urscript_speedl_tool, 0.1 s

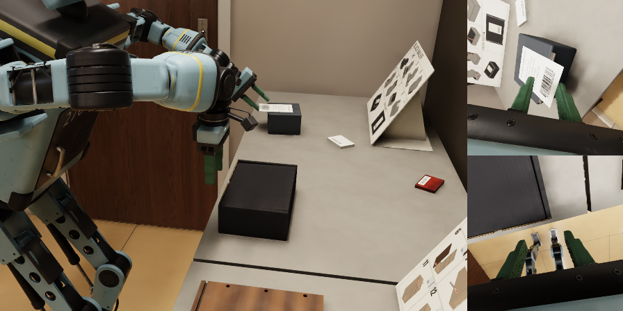R -37 518 1012, 0 100 0, -21 0 -98, 60. L 104 576 1651, 75 66 -2, -66 75 2, 35. Base. Camera 669, 1 43 90, 100 -1 0

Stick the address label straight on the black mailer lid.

speedl(in_tool([0.000, 0.000, 0.000, 0.00, 0.00, 0.00]), a=5) # right
rq_move(116) # right
speedl(in_tool([0.001, -0.005, -0.005, 0.00, 0.00, 0.00]), a=5) # left
rq_move(250) # left
set_base([0.000, 0.000, 0.00])
